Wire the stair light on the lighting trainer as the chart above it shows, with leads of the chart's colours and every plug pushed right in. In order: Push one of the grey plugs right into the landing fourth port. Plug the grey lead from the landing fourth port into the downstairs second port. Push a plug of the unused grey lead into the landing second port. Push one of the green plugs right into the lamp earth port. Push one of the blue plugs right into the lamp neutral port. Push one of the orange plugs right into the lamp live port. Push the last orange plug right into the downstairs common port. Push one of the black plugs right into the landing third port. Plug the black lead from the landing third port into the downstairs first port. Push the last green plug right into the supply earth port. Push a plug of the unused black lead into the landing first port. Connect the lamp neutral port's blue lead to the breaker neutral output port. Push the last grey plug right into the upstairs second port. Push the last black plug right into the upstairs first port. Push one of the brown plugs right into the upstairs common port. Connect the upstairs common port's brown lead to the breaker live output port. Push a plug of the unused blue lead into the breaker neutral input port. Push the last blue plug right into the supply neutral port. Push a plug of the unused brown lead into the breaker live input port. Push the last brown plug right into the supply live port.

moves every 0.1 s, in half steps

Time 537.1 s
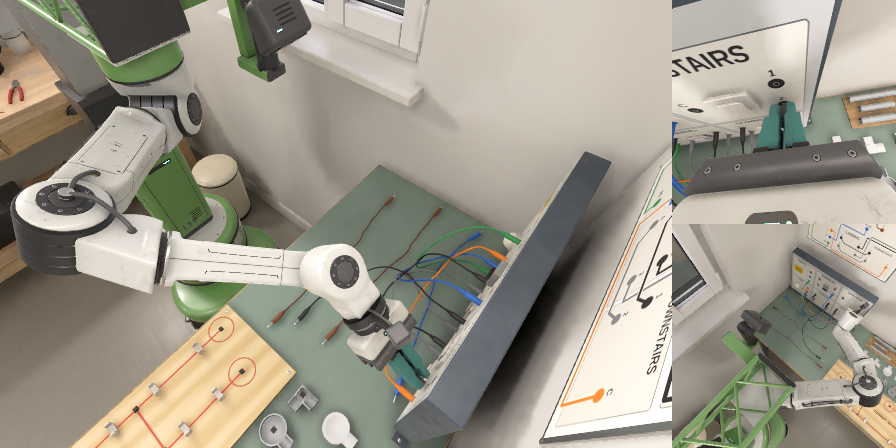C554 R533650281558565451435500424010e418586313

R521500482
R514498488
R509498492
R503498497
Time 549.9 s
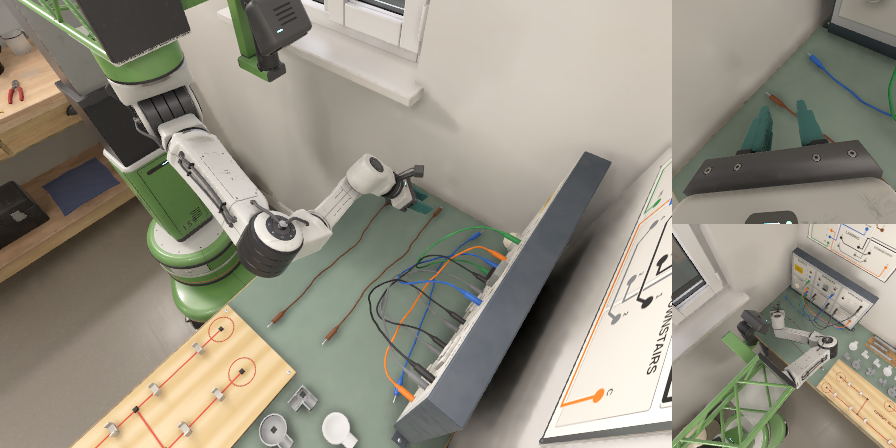C554 R564693406576564511515500401036e470630333

R533550530500484500500
R522532513500492500500
R513516502
R504506499
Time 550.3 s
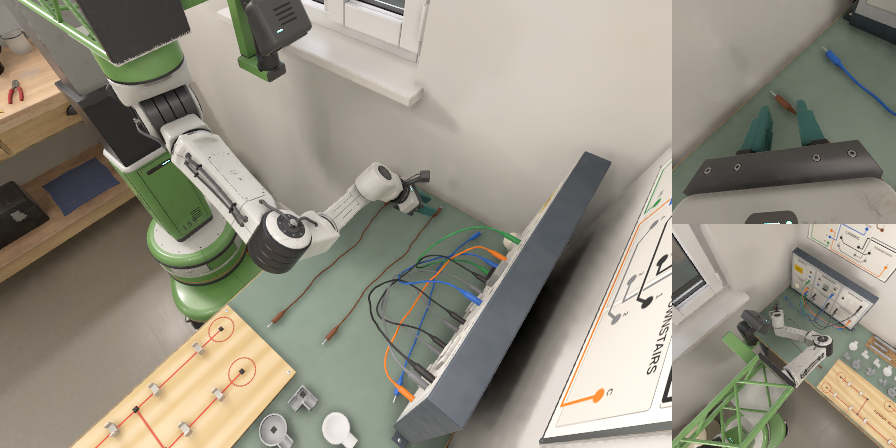C554 R568700409575564515520500402036e473635338

hold
R502500499
hold
R500498500
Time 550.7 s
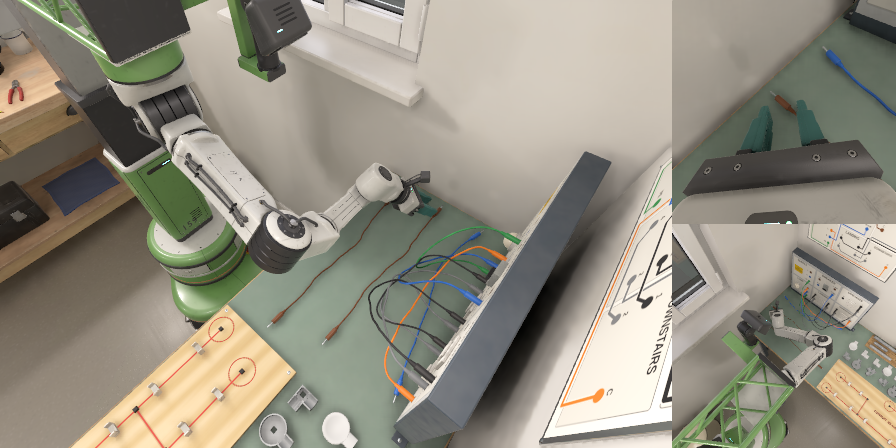C554 R568700409575564515520500402036e473635338

hold
R510504502
R529518507500498500500
R541526508
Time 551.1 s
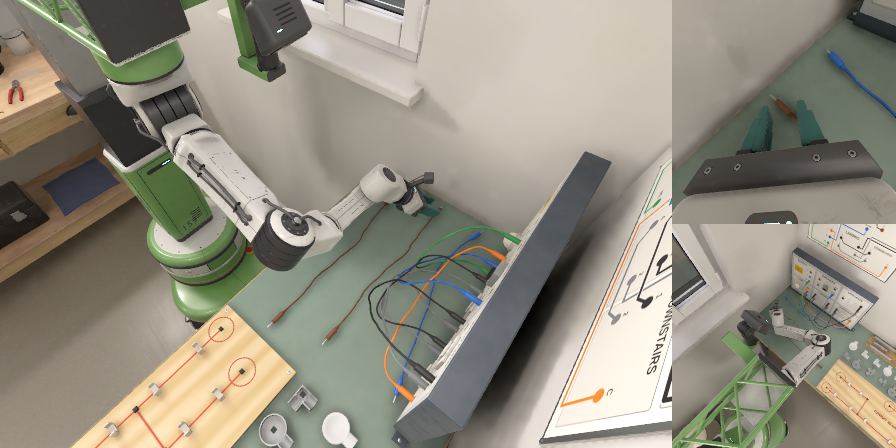C554 R572702410575564516521500402036e475636340

R539528509500498500500
R529526507
R515522503
R504514502
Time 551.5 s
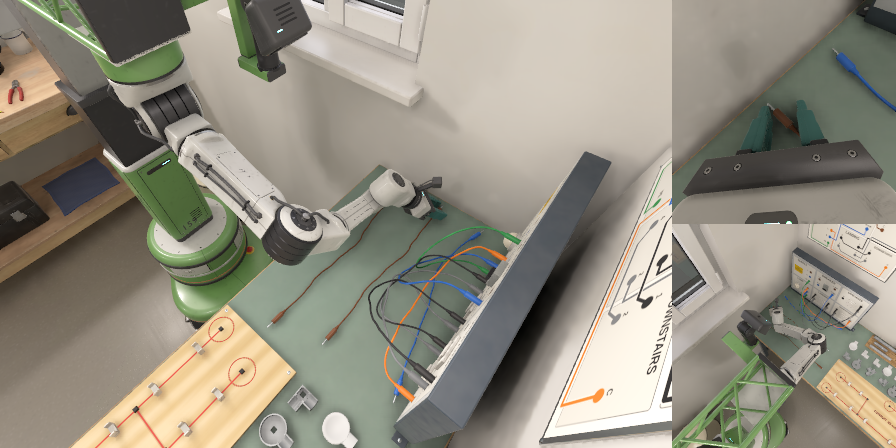C554 R577707411575565516521500402036e478639345

hold
R500502500500500500464
hold
hold
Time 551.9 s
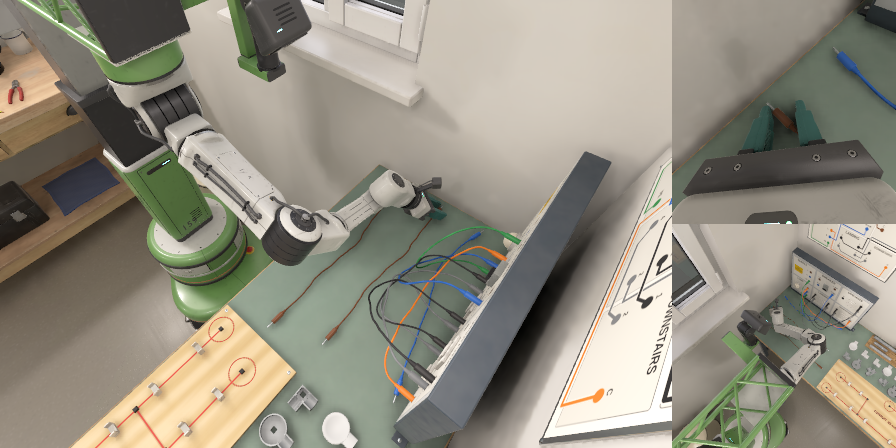C554 R577708411575564516521500402033e478640345

hold
hold
hold
hold
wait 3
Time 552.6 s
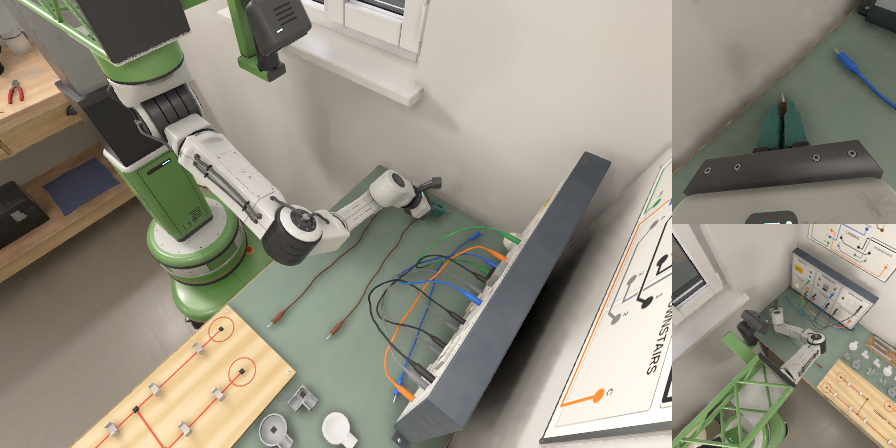C554 R577708411575564516521500402010e478640345

R496486498
R490464495500502500500
R477430482500506500500
R464406470500512500500
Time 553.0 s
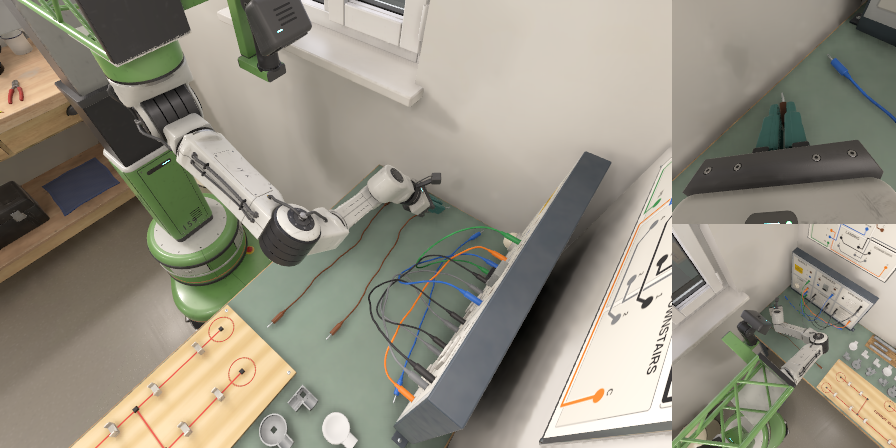C554 R575700409575564515519500402010e477635341

R449394452500520500500
R441392440500526500500
R437392428500530500500
R433396423498530501500
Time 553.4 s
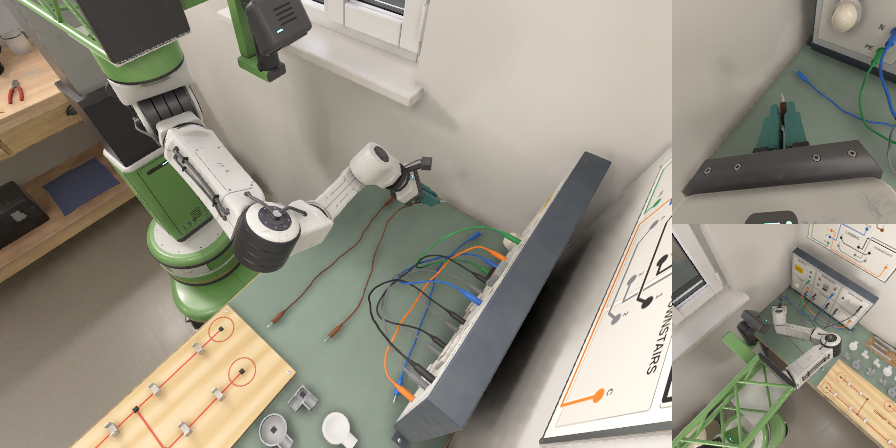C554 R563678397577564502502500400010e469619330

R433400418498530501500
R435404414500530500500
R436412405500530500500
R438420395500530500500e418426465
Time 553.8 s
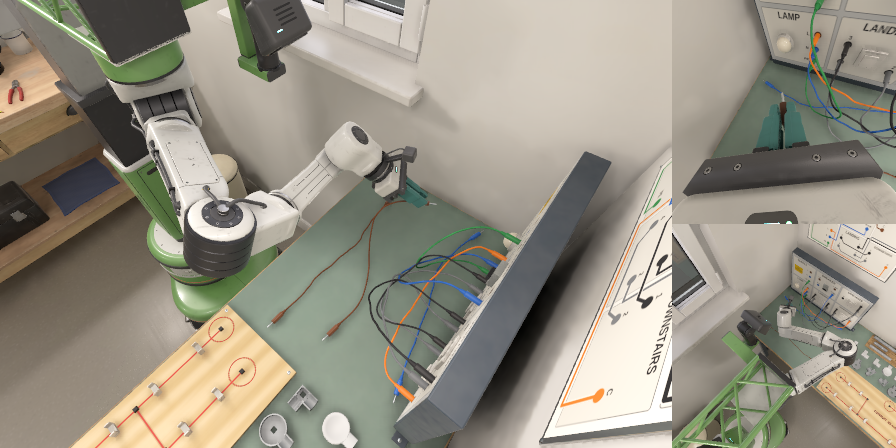C554 R549658379575564486481500402010e455604321

R445430385500532500500
R448442376500532500500
R456456370500530500500
R462468365500530500500
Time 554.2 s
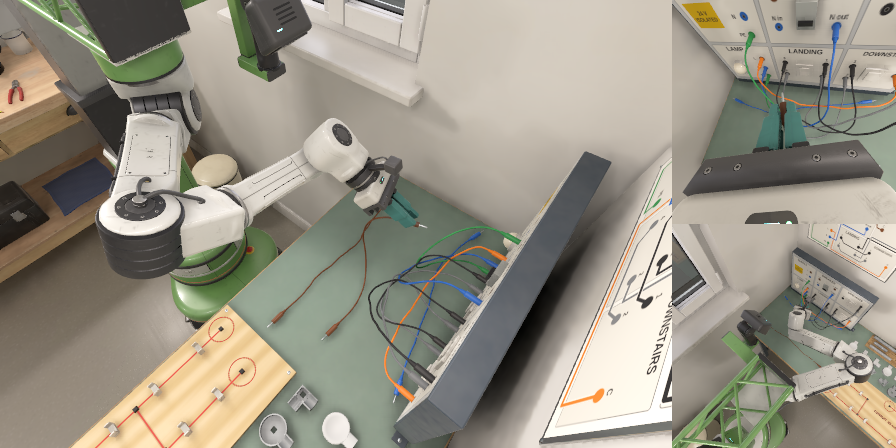C554 R538645354570564469460500408010e435593314

R472478361500530500500
R484484360498530501500
R507492366498526501500
R527498380500524500500
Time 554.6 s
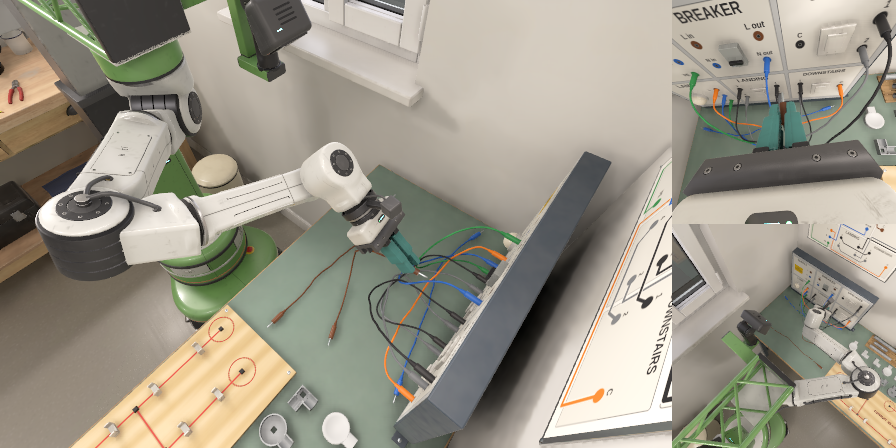C554 R535642324562564455442500419010e424590313

R543504409500516500500
R551506439499510498500
R543508464
R529506481
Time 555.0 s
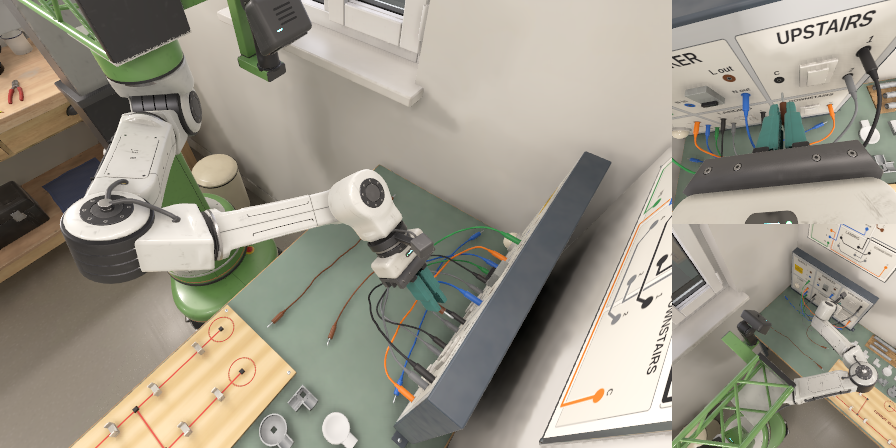C554 R544643309558564450435500424010e430593313

R512502493
R504500499
Re501492502
hold
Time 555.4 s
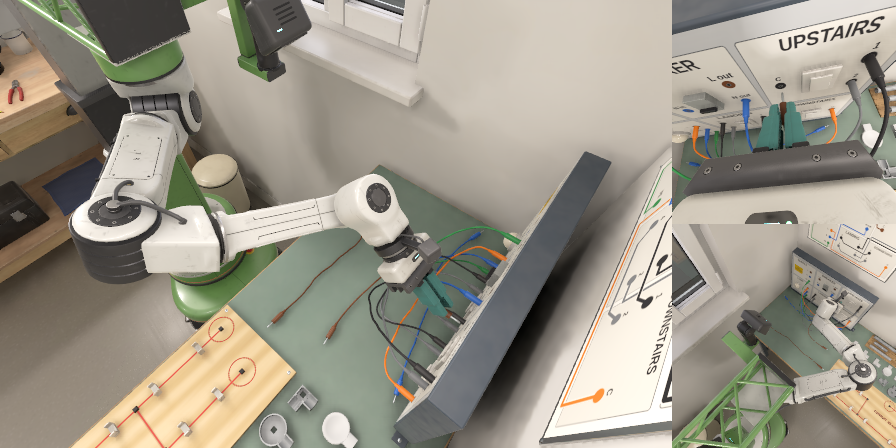C554 R546644308558564450435500424010e431593313

hold
hold
R500498500
R502498499
R506498495
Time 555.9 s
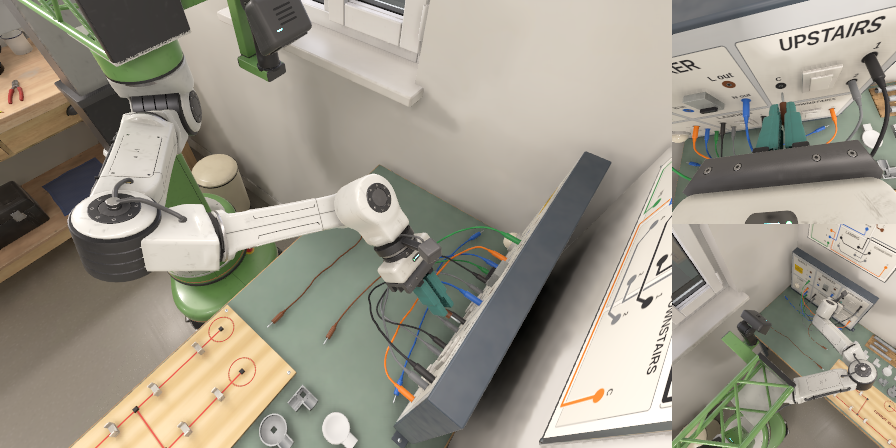C554 R546643308558564450435500424010e431592313

R512498490
R515500487
R517500486
R517498486
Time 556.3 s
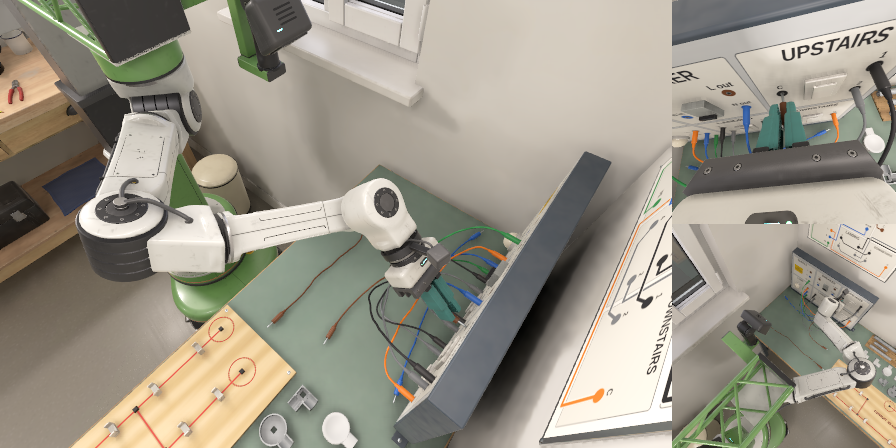C554 R549644305558564450435500424010e433593314

R518498485
R523498481
R521498482
R518500485
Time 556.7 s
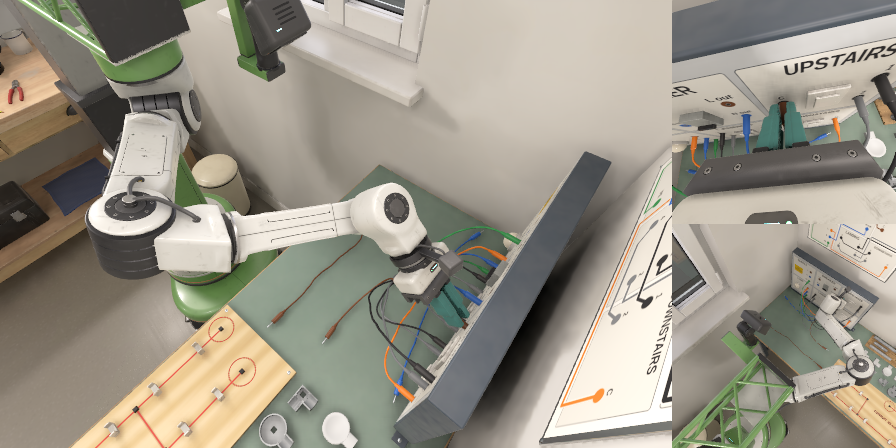C554 R552643303557566451435500424010e436593314

hold
R506498492
R502498496
R500498500
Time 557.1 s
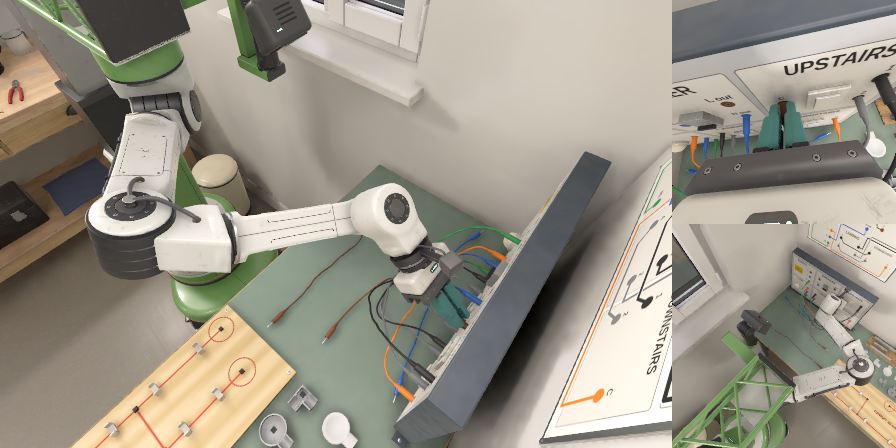C554 R552644303558565451435500424010e435593314

R498498501
hold
hold
R498498501500500500513
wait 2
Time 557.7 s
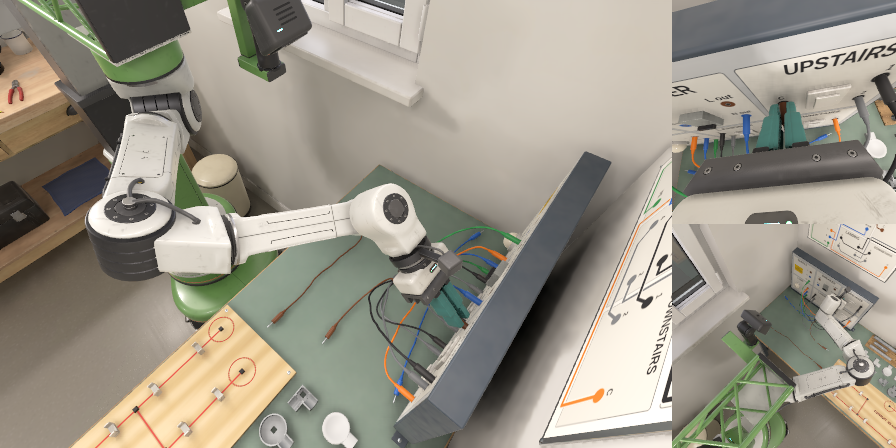C554 R552644303558565450435500424010e435593314

hold
hold
hold
R498498501
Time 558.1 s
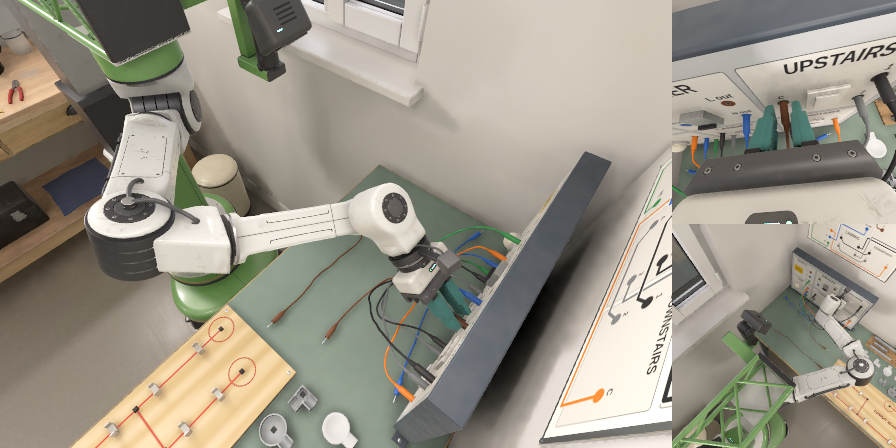C554 R552643303558564450435500424023e435593314

R491488508
R477476519
R453464537
R432460552500502500503
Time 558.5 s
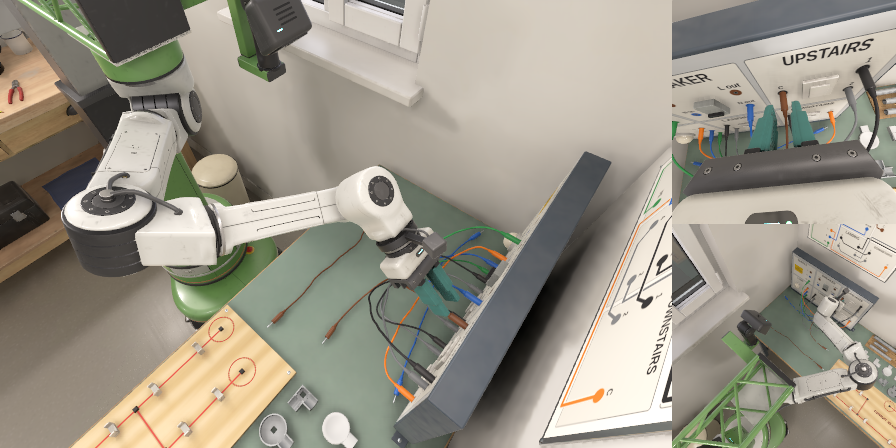C554 R545638309558564450435500424023e431590314

R412476564500508500500e448464500
R401502568500518500500e457476499
R395526568500534500500e490492501
R395544562501548502500
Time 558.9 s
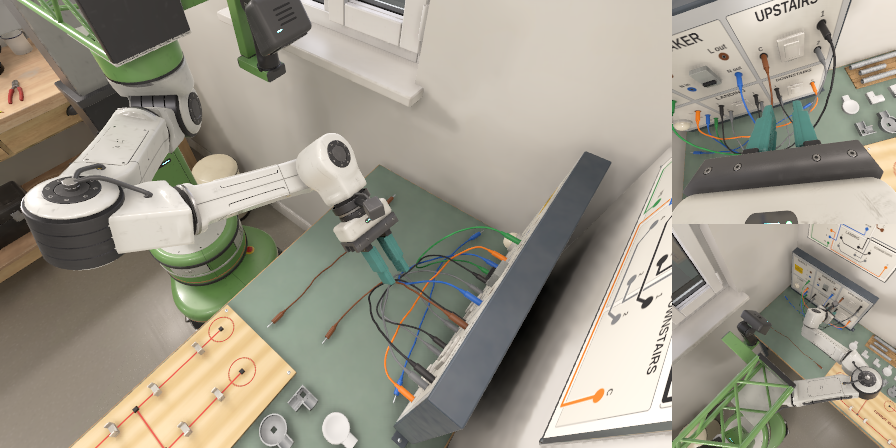C554 R524639323549564441423501437026e423585314

R408568552501556502500
R421592540501560502500e580544505
R438612529500560503500e603528520
R452622517498560501500e616504535
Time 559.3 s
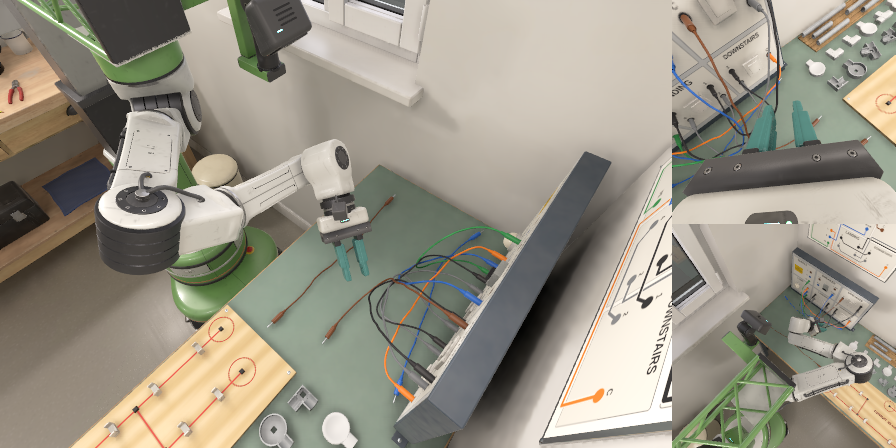C554 R508659330520565426403500474026e438591315

R463626505498562501500e612514539
R470624499500562500500e595544535
R473620496501560502500e565582521
R474610494501558502500e551576520
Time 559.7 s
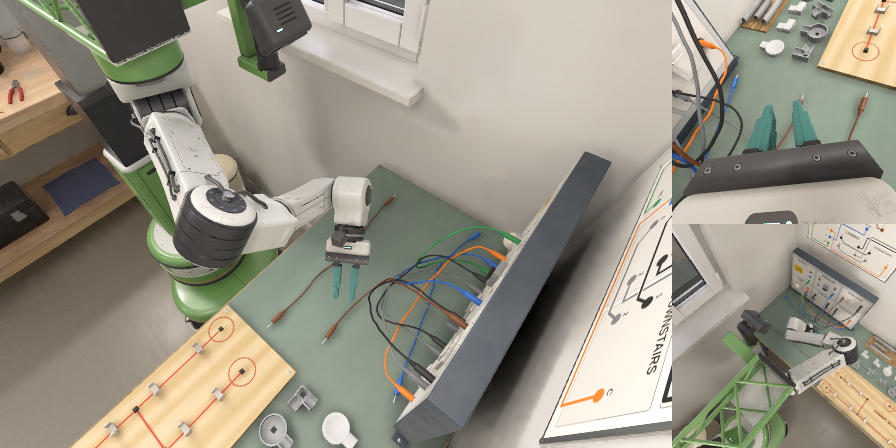C554 R502686330486564425402500518026e457600322

R477594488500550500500e541552520
R483568486500540500500
R488544489502524499500
R494524492502510499500
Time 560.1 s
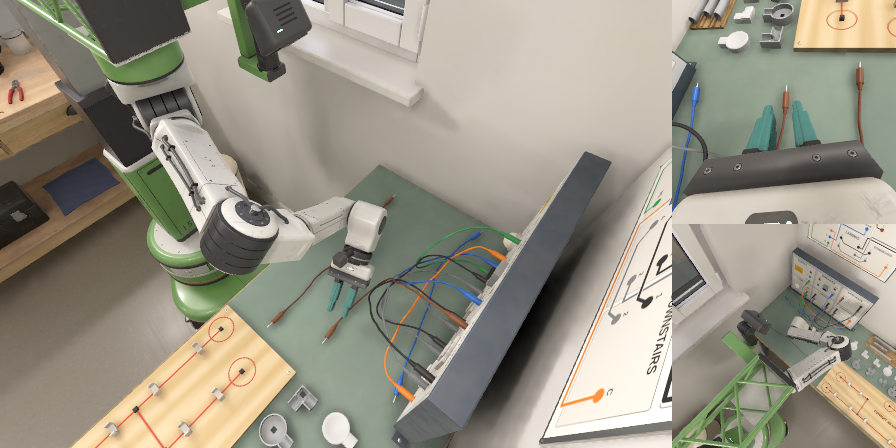C554 R499699327468564430409500542026e463610325

R498510494
R499504496500500500500
hold
hold
R499502498
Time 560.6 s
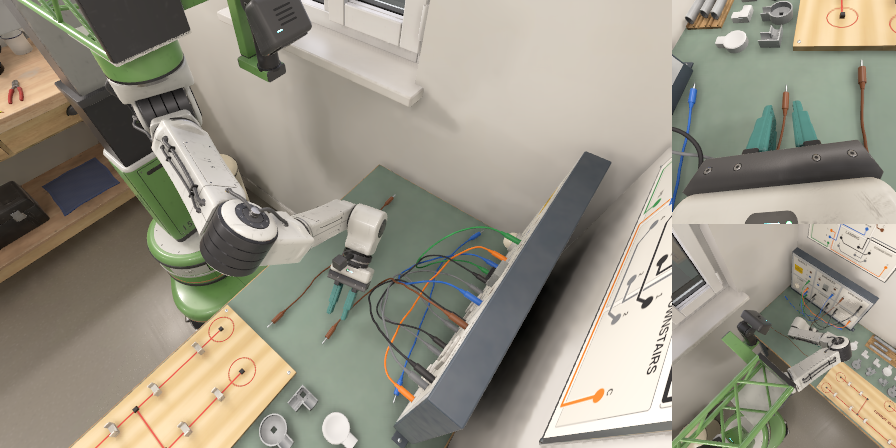C554 R499700326468564431409500542026e462611325

R491512484
R483522467
R481528461
R484528466500502500500
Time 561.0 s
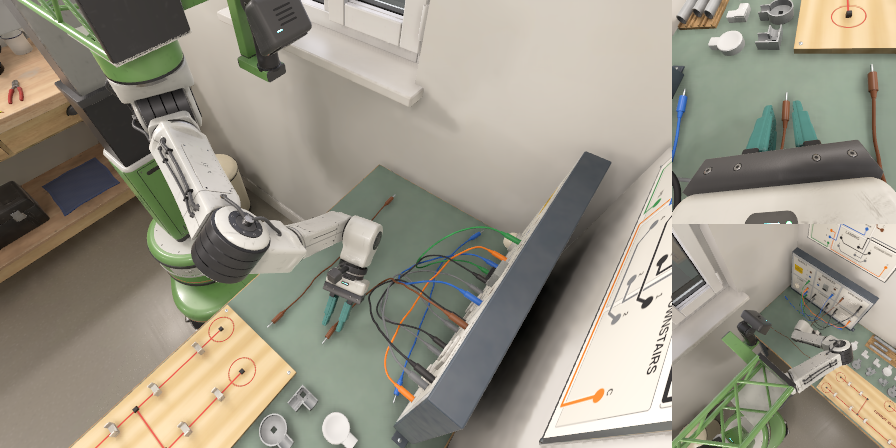C554 R495705320467564431410500543026e459613323

R490524479
R495518491
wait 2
R500502500500500500474
hold
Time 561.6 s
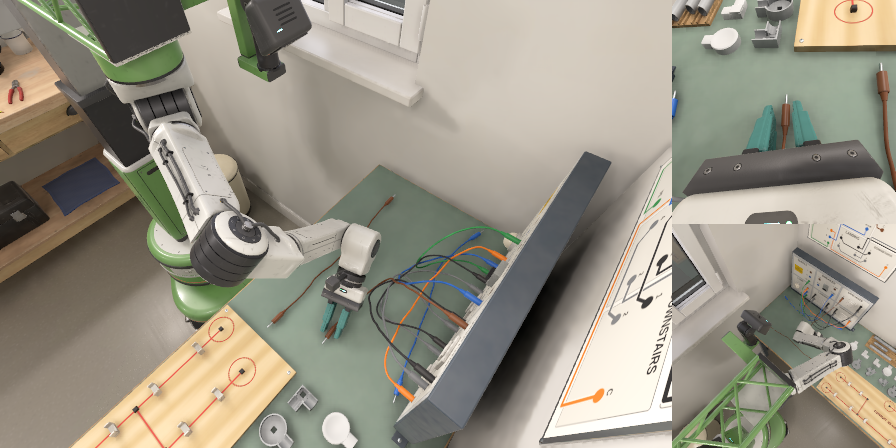C554 R495708318467564431410500543026e458616322

hold
hold
hold
hold
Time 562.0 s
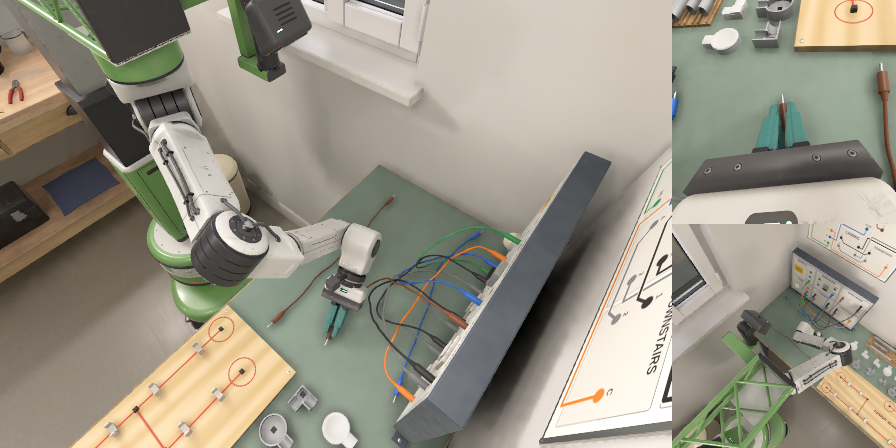C554 R495708318467564431410500543010e458616323

hold
hold
R498498501
R501486504e499484498
R504464507502496499500e502466499
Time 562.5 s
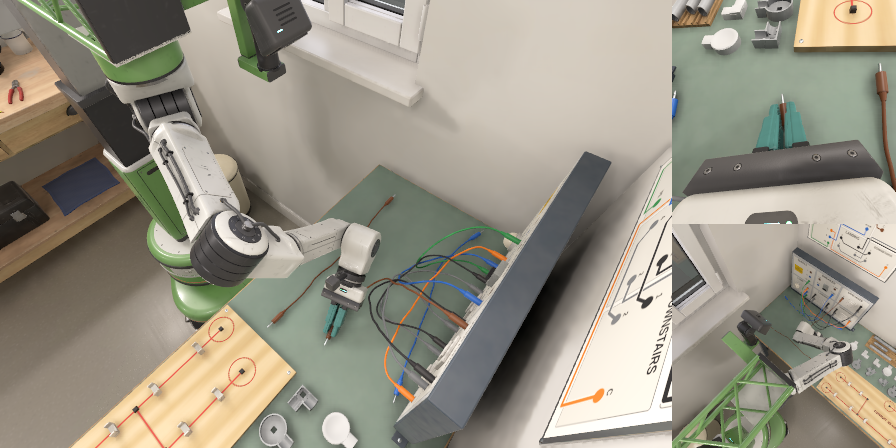C554 R494707318467564431410500543010e458615322

R511428517500488500500
R517398523500478500500
R525378529500464500500
R530370532500452500500e481390505
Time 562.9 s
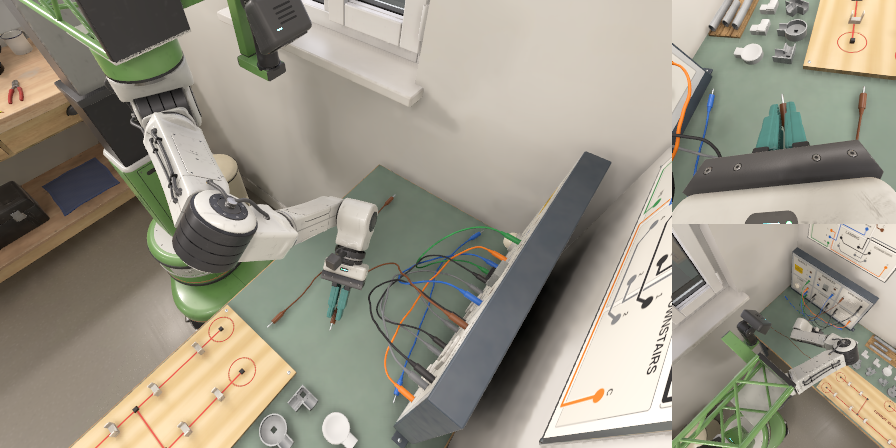C554 R498687323479565427404500528010e456599322

R534368537498448501500e479384512
R538368539498446501500e465394511
R547370537500446500500e452426502
R558378532500446500500e444456492
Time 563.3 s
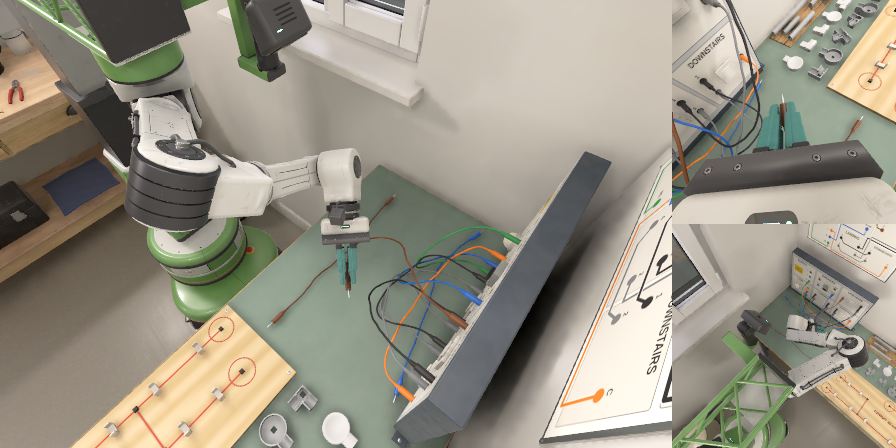C554 R507659331509564424401500488010e449578323

R580388524500446500500e452486486
R601404517500446500500e466512482
R619428502500446500500e485542479
R630452487499446498500
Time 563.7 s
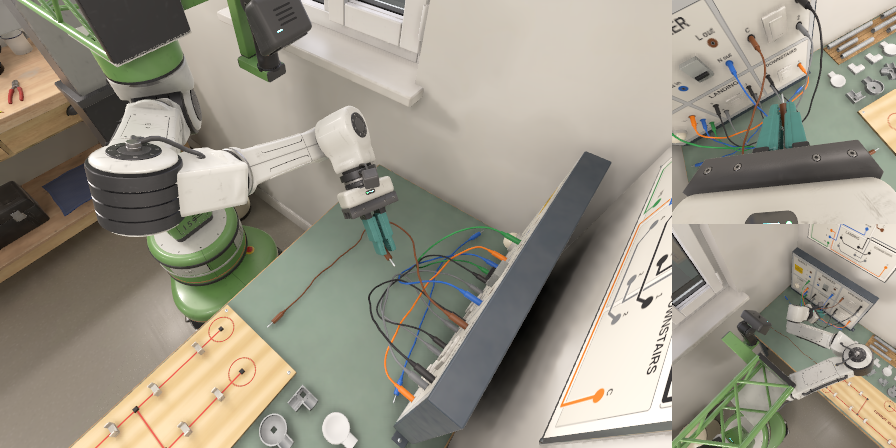C554 R527639335537565434413499451010e442579320

R630474469500450497500
R619488455500454497500
R594502447500468497500
R570510449500482497500
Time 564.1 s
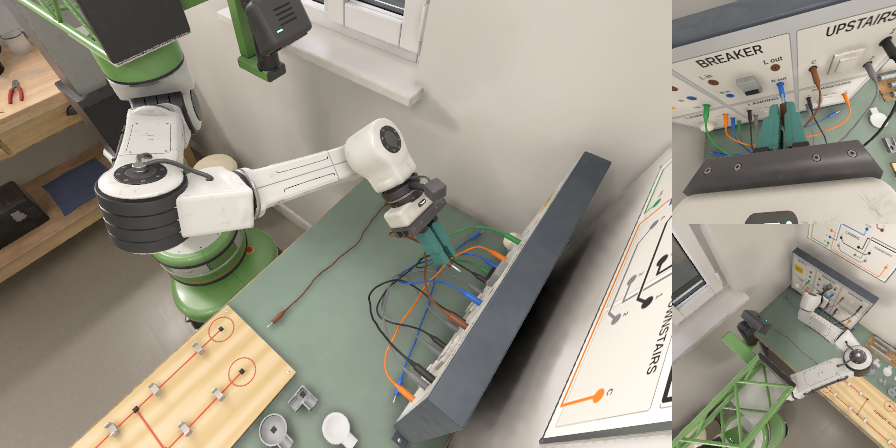C554 R549635328555565447431499428010e442584318

R546510464
R525510477500498500500
R511506488
R505504496
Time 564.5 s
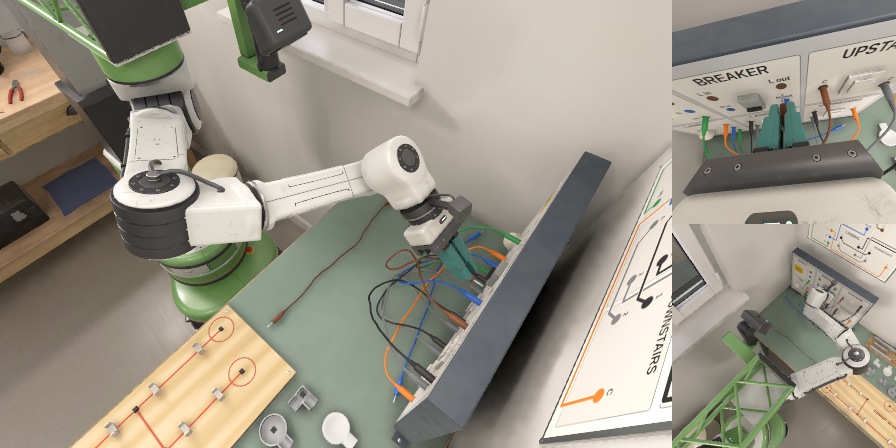C554 R557637321558564450435500424010e445587318

R502502499
hold
hold
hold
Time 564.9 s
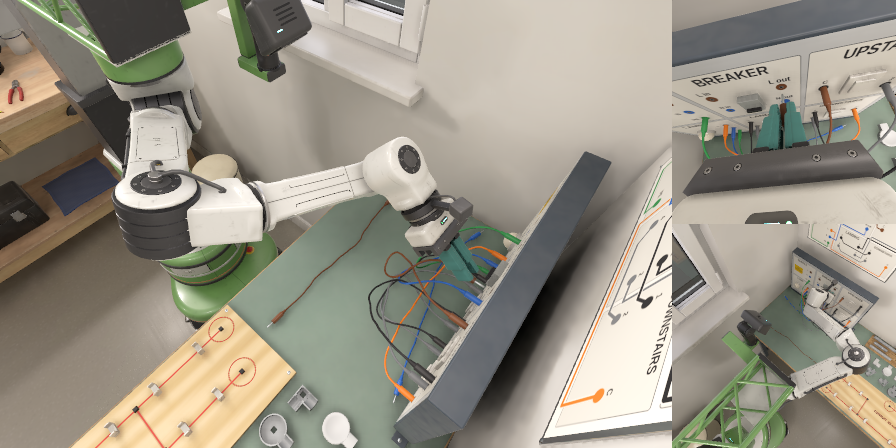C554 R558637321558564450435500424010e445588319

hold
hold
R506498495
R512498490
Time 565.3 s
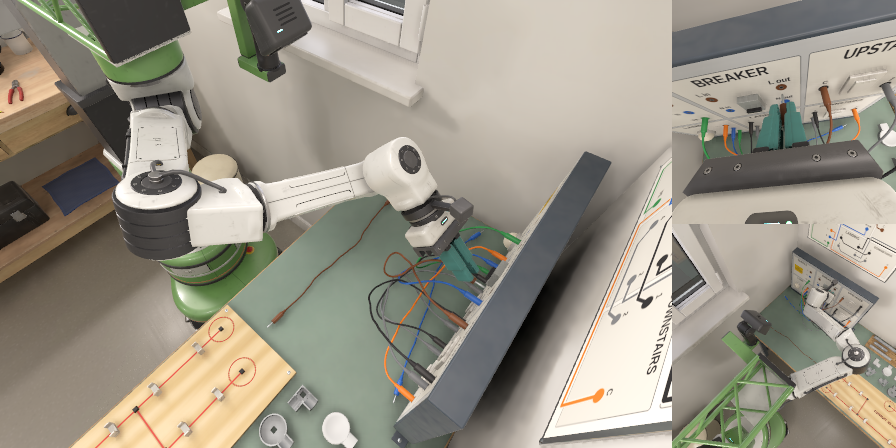C554 R558637320558564450435500424010e445588319

R515500487
R515500487
R517500486
R520498483e512498505
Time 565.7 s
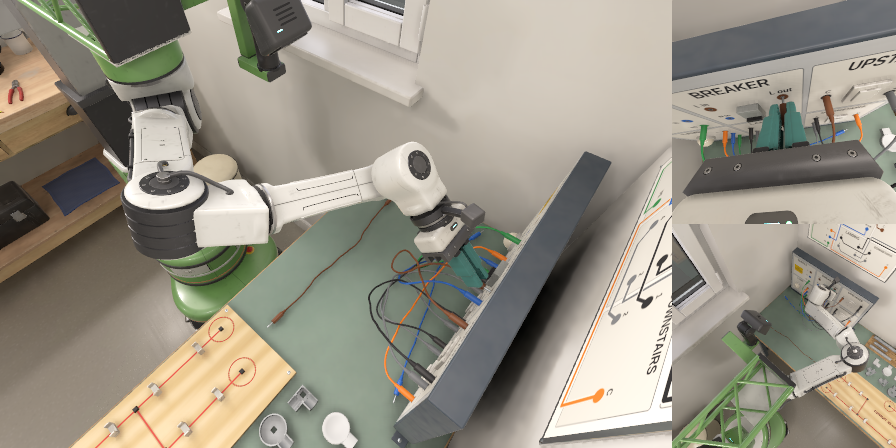C554 R561637318558564450435500424010e447589319

R523498481e512498505
R521498482
R518500485
R512498487
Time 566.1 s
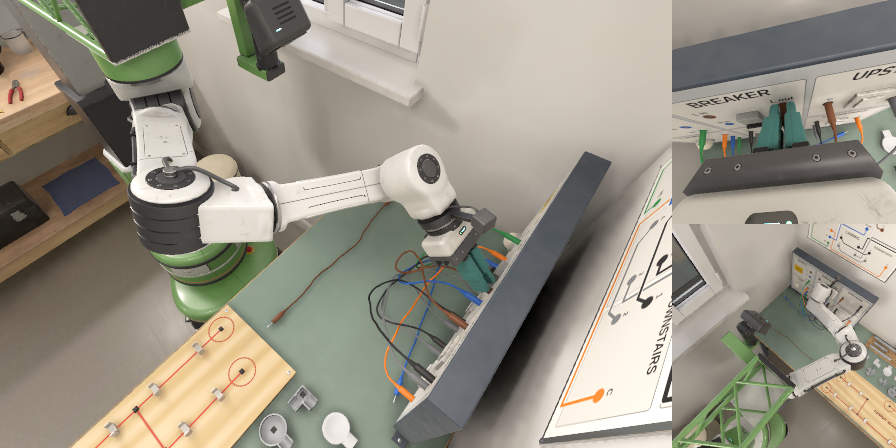C554 R563637316557566451435499424010e449588320

R508498491
R502498496
R500498500
R498498501
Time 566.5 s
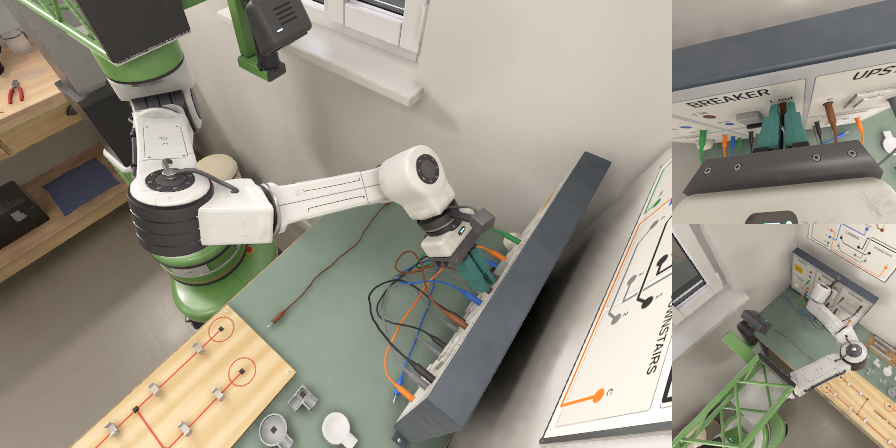C554 R563637316558565450435500424010e448588320

hold
hold
R500498500500500500513
hold
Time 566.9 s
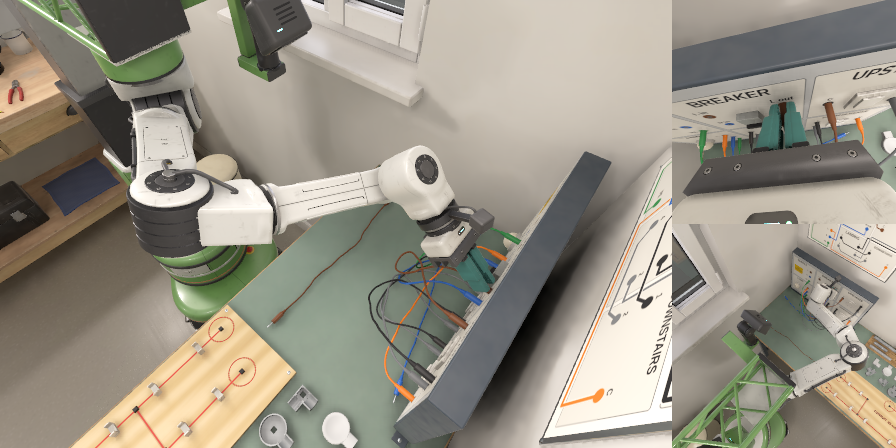C554 R563637316558565450435500424010e448588320

hold
hold
hold
hold
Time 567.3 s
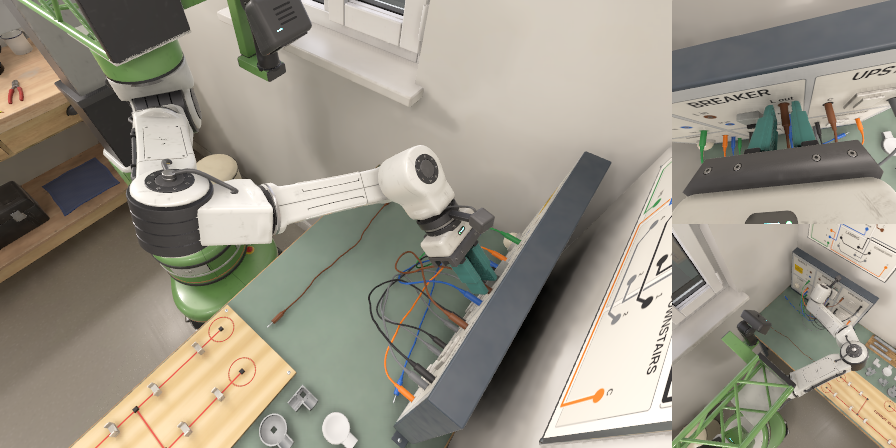C554 R563637316558565450435500424023e448588320

hold
R492494506
R483484514
R468472537
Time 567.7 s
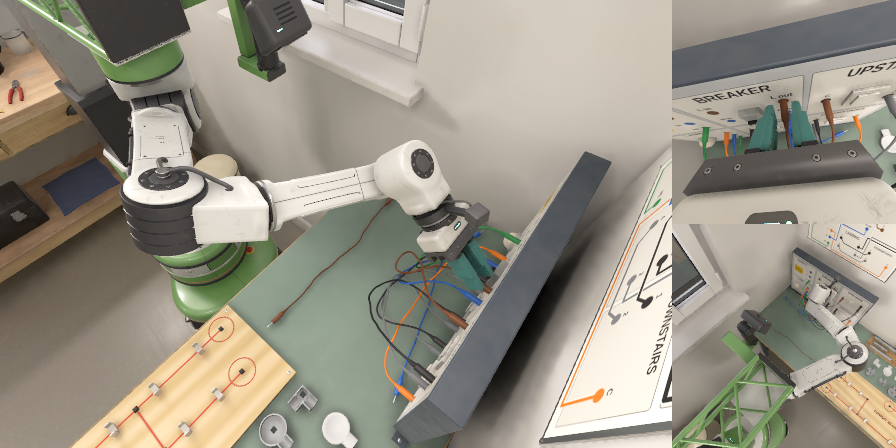C554 R562635317558565450435500424023e447587320

R454466563500500500515
R450480592e490468506
R453510615500498500500e512484511
R462534629500494500500e532502513
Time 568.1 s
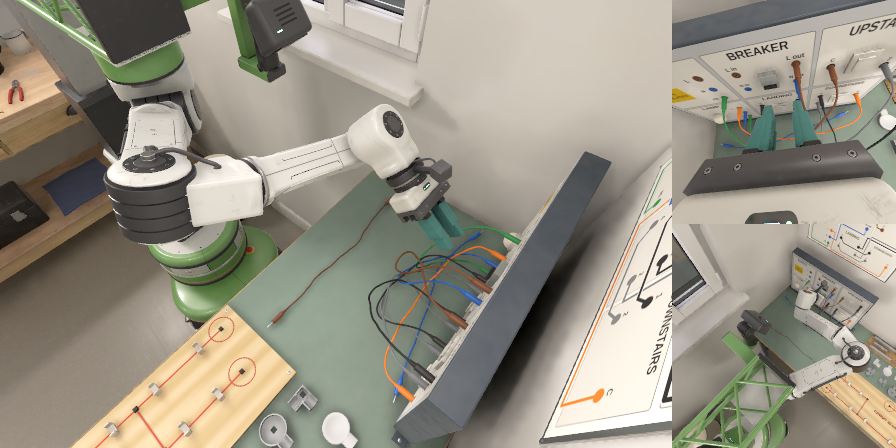C554 R551633339559564451436500423031e445582320

R469546631500490500500e546516514
R476556630500486500500e557528518
R482562628501484502500e563534522
R495568622501482502500
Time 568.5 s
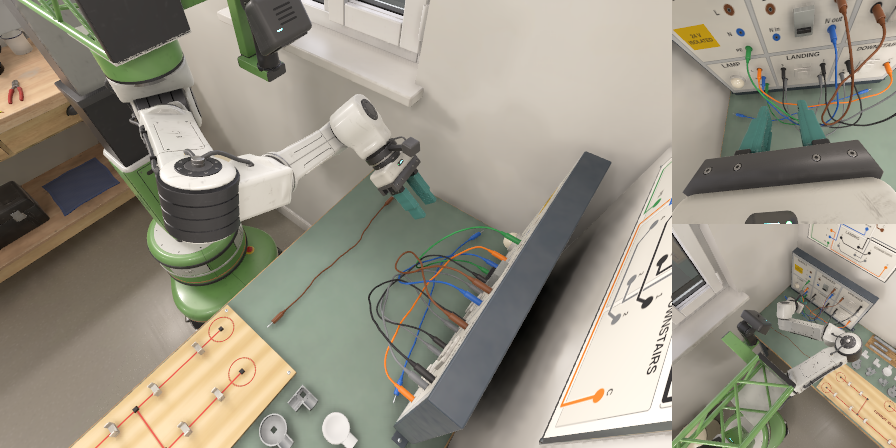C554 R546645366564564457444500417038e456587324

R510576617500480500500
R528586605500480500500
R546592592500480500500
R563596575500480500500
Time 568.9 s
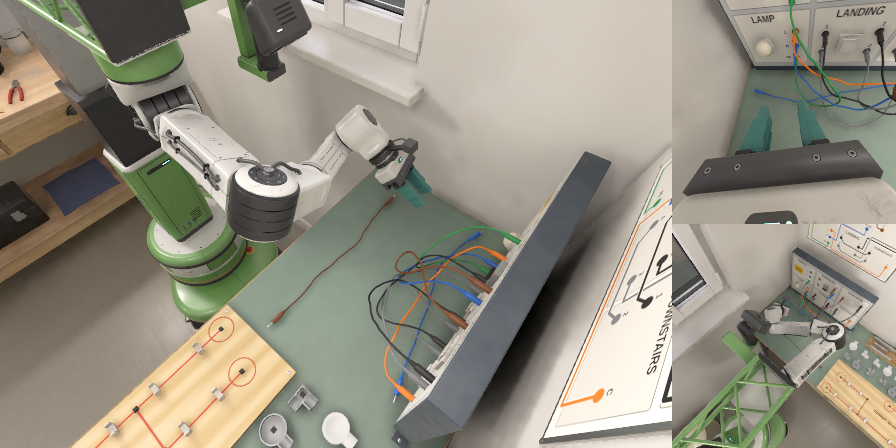C554 R554664387569564467457500410038e473600333

R577598560500480500500
R588600546500480500500
R592598535500480500500e541558549
R594592518502480499500
